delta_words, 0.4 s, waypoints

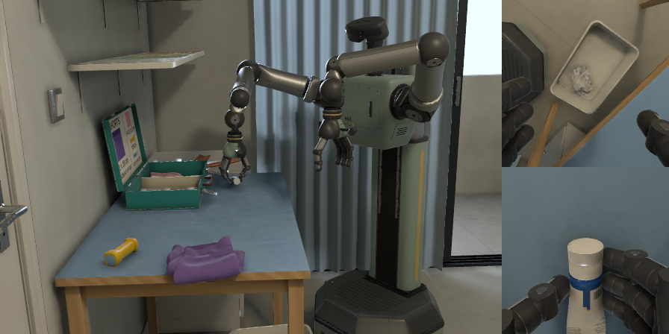R -77 530 1969, -3 100 0, -95 -3 -31, 25, tips 0 -21 144, 23 21 146, 0 21 146, -23 21 146. L 246 401 1636, -1 100 -1, -80 -1 -59, 89, tips 0 54 145, 23 -53 147, 0 -52 147, -23 -53 147. Base. Camera 1352, -1 24 97, 100 3 0

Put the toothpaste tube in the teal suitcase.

R left 12 up 44 away 15 tipaway 2 ccw 26 tipleft 3 close 15t500512496i500494498m500493498r500493498 L right 0 tipaway 0 open 1t500500500i500501499m500500500r500500500
